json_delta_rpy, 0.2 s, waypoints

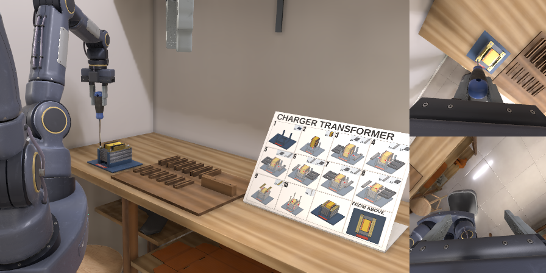R 346 -279 482, 0 0 -100, 0 -100 0, 110. L 184 613 243, -1 -1 -100, 94 -35 0, 31. Base. Camera 260 -889 493, 20 95 -25, 98 -20 3

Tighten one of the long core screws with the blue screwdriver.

{"right": {"position": {"x": 0.0, "y": 0.0, "z": -0.1}}, "left": {"position": {"x": 1.1, "y": -0.2, "z": 0.2}, "rotation": {"roll": 0.0, "pitch": -0.4, "yaw": 28.5}, "grip": 0.20}}
